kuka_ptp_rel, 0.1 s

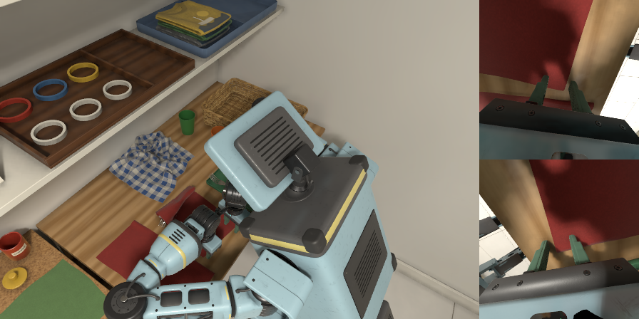R joints 140 4 -104 121 95 -72 31, 324 32 814, 4 0 -100, 99 -12 4, 40. L joints 126 48 -95 142 86 -87 -3, 345 171 813, 4 0 -100, -99 12 -4, 40. Torso joints 300. Base. Camera 11 573 1867, 33 -58 -74, -83 -56 7

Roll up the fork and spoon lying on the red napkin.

R: PTP_REL {A1 -0.17, A2 0.09, A3 -0.20, A4 -0.12, A5 -0.20, A6 0.09, A7 -0.19}
R: GRIP(34.9)
L: PTP_REL {A1 -0.05, A2 0.00, A3 -0.02, A4 -0.01, A5 -0.27, A6 0.05, A7 0.26}
L: GRIP(35.3)
